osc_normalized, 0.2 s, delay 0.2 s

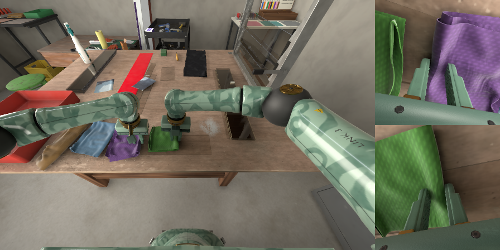R 507 54 19, -1 9 -100, 0 -100 -9, 22. L 493 219 19, 0 9 -100, -8 99 9, 23. Base. Head 0 50. Camera 181 0 498, 64 0 -77, 0 -100 0

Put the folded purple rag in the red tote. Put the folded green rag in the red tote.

[0.003, 0.013, 0.001, 0.000, 0.000, 0.000, 0.82, -0.002, 0.018, 0.004, 0.000, 0.000, 0.000, 0.82, 0.000, 0.000, 0.000, 0.000, 0.000]
